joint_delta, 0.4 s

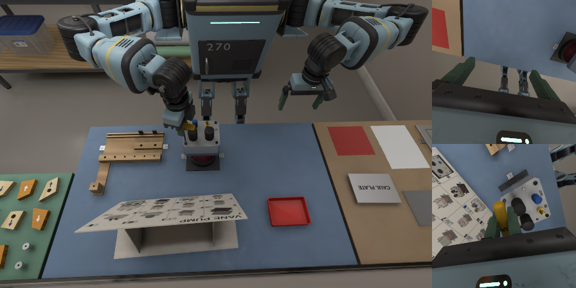R joints 122 40 -97 102 101 -90 -10, 479 -190 1080, 1 0 -100, -95 33 -1, 15. L joints 125 48 -96 119 -76 91 -110, 402 202 1089, 0 0 -100, 0 -100 0, 110. Torso joints 474. Base. Camera 880 -115 1643, -52 5 -85, 6 100 2

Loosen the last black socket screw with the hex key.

R479498526494487485028486 L503500501501501502501500 T499 B500500500
